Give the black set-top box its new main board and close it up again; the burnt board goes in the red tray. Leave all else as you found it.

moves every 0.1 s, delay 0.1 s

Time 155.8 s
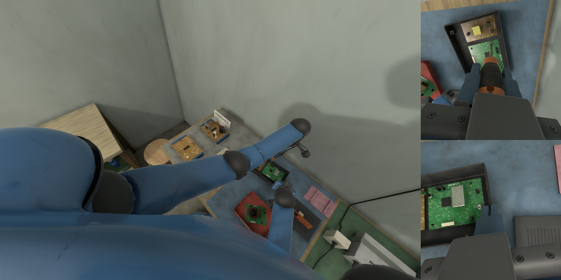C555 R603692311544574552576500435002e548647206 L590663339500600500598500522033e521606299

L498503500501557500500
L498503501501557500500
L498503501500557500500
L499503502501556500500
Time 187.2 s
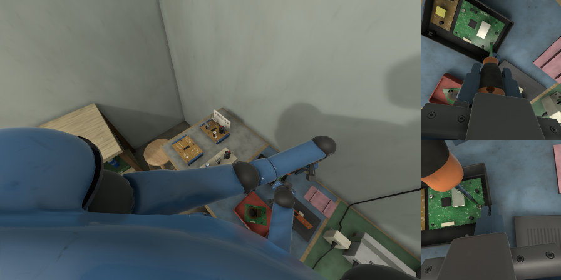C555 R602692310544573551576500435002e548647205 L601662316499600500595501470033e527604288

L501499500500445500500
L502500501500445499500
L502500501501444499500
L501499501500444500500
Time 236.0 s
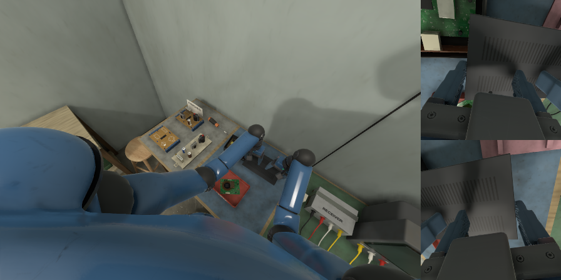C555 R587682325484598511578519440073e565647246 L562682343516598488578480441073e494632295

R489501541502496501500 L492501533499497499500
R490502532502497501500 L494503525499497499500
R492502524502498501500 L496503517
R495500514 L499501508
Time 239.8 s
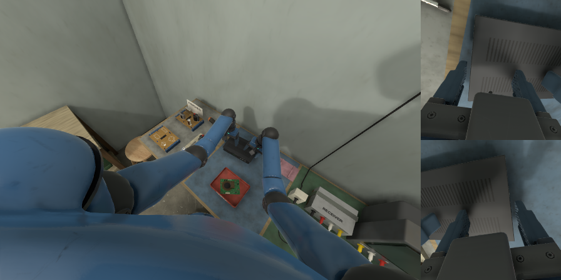C555 R564692359483598512582521446072e563637273 L535692377517598489582480446072e486623315

hold
hold
R500502500 L500503500
R500505500 L500506500
R500506500 L500506500
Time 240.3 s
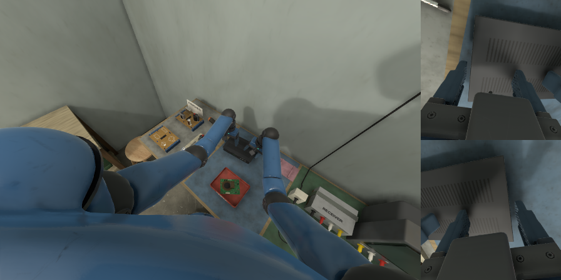C555 R564692359483598512582521446072e563637273 L535692377517598489582480446072e486623315

R500505500 L500505500
R500507499 L499506499
R499509499 L499508499
R500510499499500500500 L500510499
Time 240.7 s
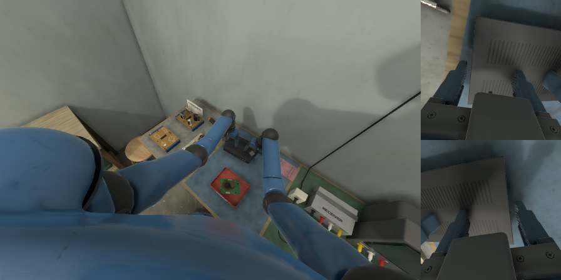C555 R564694360483598513582522446072e563638273 L535694378518598489581479446072e486623317

R500511499 L500511500
hold
hold
R500497499 L499497500
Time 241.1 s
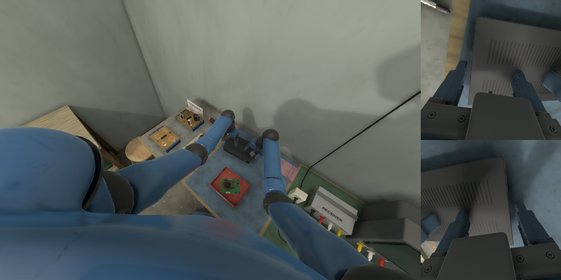C555 R564694360481597514581523446072e564638274 L536694379519598489581478446072e486622318

R501484498498500498500 L497484500502500501500
R502474496503503498500 L493477497506499499500
R503472491507506498500 L486479492510497498500
R503474487510507498500 L480482487514497497500
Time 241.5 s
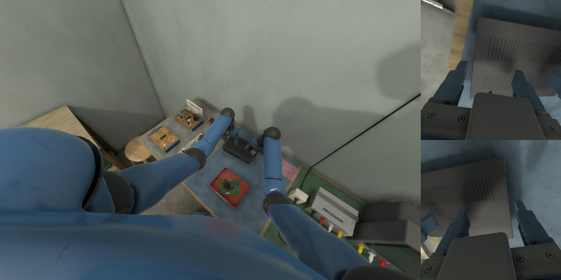C556 R564686357483597516580523444072e562640266 L532687376520598494582480446072e480631307

R504478484513510498500 L476488485518496495500
R506483482516513498500 L472495484520495494500
R507483482518514497500 L470497483522494494500
R508480479521516497500 L466496481525494493500
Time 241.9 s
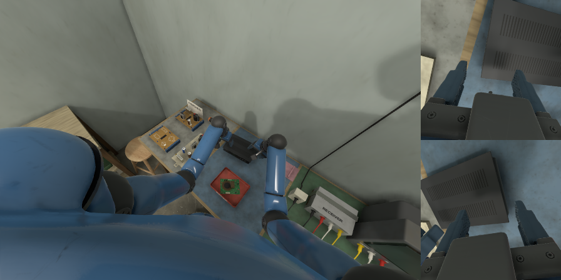C555 R567678352490593536572532439072e561645255 L524683371526595519584488447072e471642292

R509478477522517497500 L463494479527493492500
R507480479519514497500 L468492481524494494500
R505485485514510498500 L477494486517496496500
R503493493507505499500 L488498493509498497500
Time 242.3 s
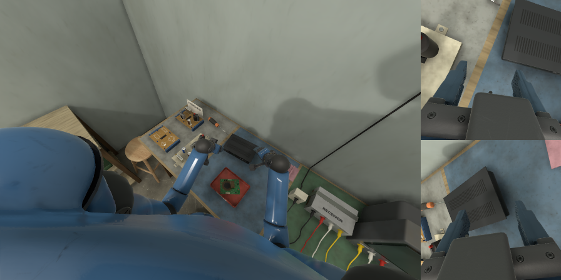C555 R571668342506576565558550436072e557650228 L508680362531576557588499453072e453650258

hold
hold
R501501501500500500500 L500501501
hold
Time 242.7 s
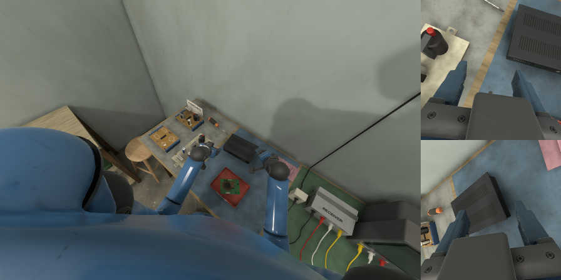C556 R571667340508574567557552436072e556650225 L506680361532573561589500454072e451650254

hold
hold
hold
R499501500 L500500500
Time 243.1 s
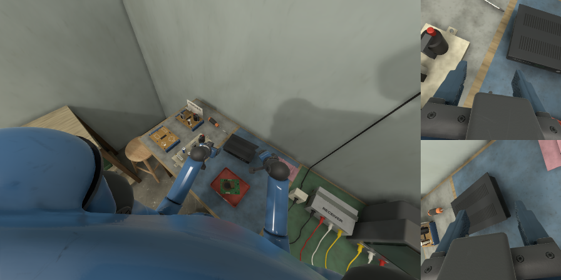C555 R571667341508573568557552436072e557650226 L506680361532573561589500454072e452650255

L500500499
L500500499
hold
hold
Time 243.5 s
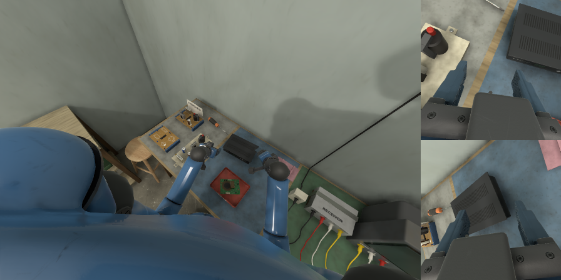C555 R571667340508573567557552436072e556650226 L506680361532573561589500454072e451650255

hold
hold
hold
hold
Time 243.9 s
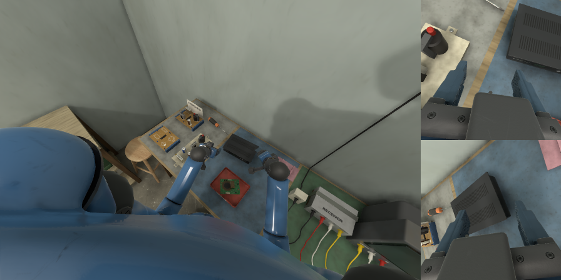C555 R571667340508573567557552436072e556650226 L506680361532573561589500454072e451650255

hold
hold
hold
hold
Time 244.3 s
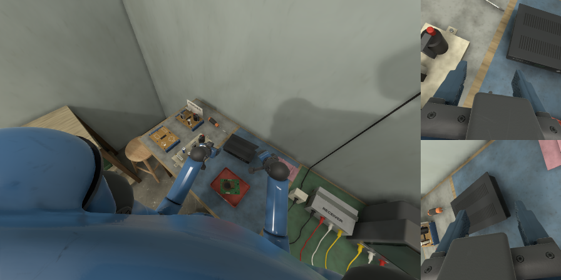C555 R571667340508573567557552436072e556650226 L506680361532573561589500454072e451650255

done
